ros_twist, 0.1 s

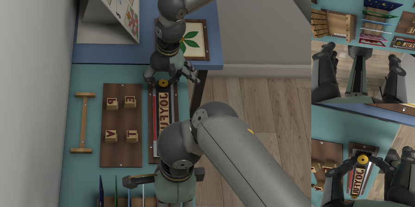R 440 -474 36, 1 0 -100, -98 -18 -1, 27, tips 0 -25 145, 23 94 136, 0 20 146, -23 95 136. L 485 -28 250, 0 0 -100, 0 -100 0, 126, tips 0 76 145, 23 -74 147, 0 -74 147, -23 -74 147. Base. Camera 597 361 1214, -9 -54 -84, -99 9 5

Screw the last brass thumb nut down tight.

right_twist: {linear: {x: -0.003, y: -0.001, z: 0.004}, angular: {x: -0.01, y: 0.03, z: 1.91}}
right_gripper: {position: 0.027}
right_thumb: {thumb_x: 0.000, thumb_y: 0.000, thumb_z: 0.000}
right_index: {index_x: 0.000, index_y: 0.089, index_z: -0.069}
right_middle: {middle_x: 0.000, middle_y: -0.001, middle_z: 0.009}
right_ring: {ring_x: 0.000, ring_y: 0.083, ring_z: -0.070}
left_twist: {linear: {x: 0.000, y: 0.000, z: 0.000}, angular: {x: 0.00, y: 0.00, z: 0.00}}
left_gripper: {position: 0.126}
left_thumb: {thumb_x: 0.000, thumb_y: 0.000, thumb_z: 0.000}
left_index: {index_x: 0.000, index_y: 0.000, index_z: 0.000}
left_middle: {middle_x: 0.000, middle_y: 0.000, middle_z: 0.000}
left_ring: {ring_x: 0.000, ring_y: 0.000, ring_z: 0.000}
cmd_vel: {linear: {x: 0.000, y: 0.000}, angular: {z: 0.00}}
